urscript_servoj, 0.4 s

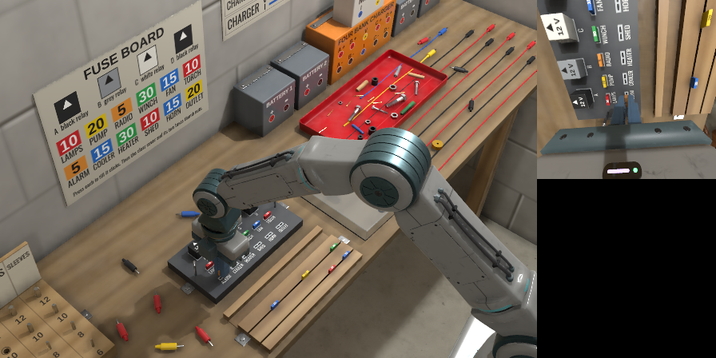R joints -8 41 -1 88 1 50 -76, 630 70 48, 0 0 -100, -99 14 0, 4. Torso joints 496. Base. Camera 124 705 1150, 37 -59 -72, -84 -54 1
servoj([-0.1367, 0.7223, -0.0210, 1.5418, 0.0201, 0.8734, -1.3187])
rq_move(246)
set_torso([0.496])
set_base([0.000, 0.000, 0.0000])

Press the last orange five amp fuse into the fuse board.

servoj([-0.1351, 0.7391, -0.0191, 1.5443, 0.0192, 0.8552, -1.3185])
rq_move(255)
